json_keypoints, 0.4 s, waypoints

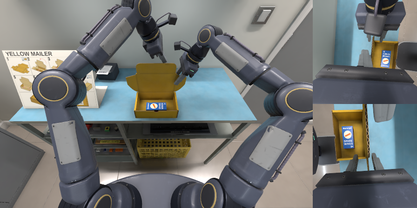R 539 -100 164, 9 42 -90, 99 1 10, 40. L 557 -36 258, 25 -42 -87, -96 -1 -28, 0. Base. Head 0 49. Camera 52 -1 534, 66 0 -75, 0 -100 0
{"right": {"points": [528.9, -150.5, 272.6, 509.9, -100.5, 161.2, 569.1, -99.9, 167.3]}, "left": {"points": [526.7, 13.8, 363.0, 547.6, -36.4, 255.6, 566.8, -36.3, 261.1]}, "base": [0.0, 0.0, 0.000], "head": [-0.002, 0.849]}

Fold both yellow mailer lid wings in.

{"right": {"points": [529.3, -150.7, 272.1, 529.6, -100.3, 162.7, 549.5, -100.2, 164.7]}, "left": {"points": [526.2, 0.2, 349.9, 547.4, -50.5, 242.8, 566.6, -50.3, 248.3]}, "base": [0.0, 0.1, 0.000], "head": [-0.003, 0.850]}
